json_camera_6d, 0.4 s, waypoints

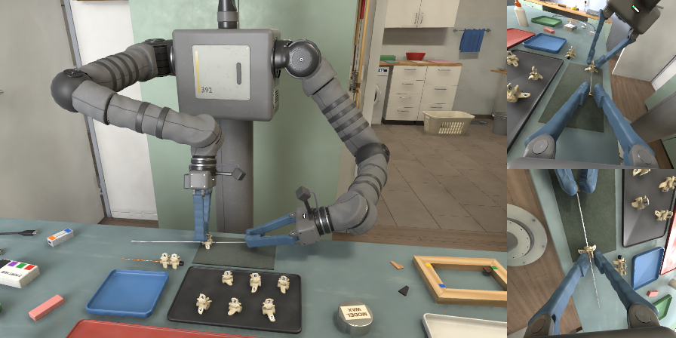R -128 164 810, -3 100 4, -9 4 -100, 9. L -4 168 798, -93 27 23, 10 -42 90, 8. Camera 1291, 0 -92 -38
{"right": {"position": [-0.128, 0.164, 0.810], "rotation": [0.996, 0.035, -0.087, -0.088, 0.040, -0.995], "gripper": 0.009}, "left": {"position": [-0.004, 0.168, 0.798], "rotation": [-0.345, -0.864, -0.367, 0.099, -0.422, 0.901], "gripper": 0.008}}

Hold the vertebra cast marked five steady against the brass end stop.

{"right": {"position": [-0.128, 0.164, 0.810], "rotation": [0.996, 0.035, -0.087, -0.088, 0.040, -0.995], "gripper": 0.008}, "left": {"position": [-0.079, 0.170, 0.805], "rotation": [-0.349, -0.877, -0.329, 0.097, -0.383, 0.919], "gripper": 0.007}}
